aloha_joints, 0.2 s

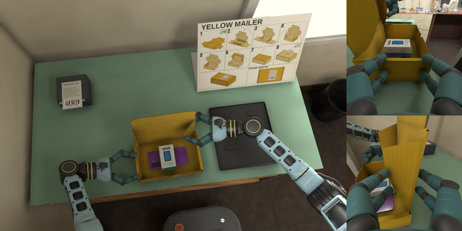R joints 22 18 -40 77 102 -47 7, 494 48 136, 20 95 -26, 98 -20 0, 46, tips 18 -33 132, 19 29 131, -19 30 131, -19 -30 131. L joints 16 29 0 47 97 -103 -27, 410 266 66, -1 -96 -28, -100 1 0, 61, tips 18 39 131, 19 -39 131, -19 -40 131, -19 39 131. Torso joints 794. Base. Camera 237 163 1104, 31 -7 -95, -17 -99 1
[0.277, 0.507, -0.002, 0.827, 1.692, -1.799, -0.475, 0.55, 0.018, 0.039, 0.131, 0.019, -0.039, 0.131, -0.019, -0.040, 0.131, -0.019, 0.039, 0.131, 0.382, 0.322, -0.691, 1.353, 1.784, -0.818, 0.120, 0.41, 0.018, -0.033, 0.132, 0.019, 0.029, 0.131, -0.019, 0.030, 0.131, -0.019, -0.030, 0.131, 0.794, 0.000, 0.000, 0.000]

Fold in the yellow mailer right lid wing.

[0.277, 0.503, -0.010, 0.816, 1.674, -1.779, -0.494, 0.59, 0.014, 0.040, 0.131, 0.019, -0.041, 0.132, -0.019, -0.039, 0.131, -0.019, 0.039, 0.131, 0.397, 0.310, -0.691, 1.327, 1.790, -0.832, 0.109, 0.32, 0.018, -0.034, 0.131, 0.019, 0.017, 0.131, -0.019, 0.018, 0.131, -0.019, -0.018, 0.131, 0.793, 0.000, 0.000, 0.000]
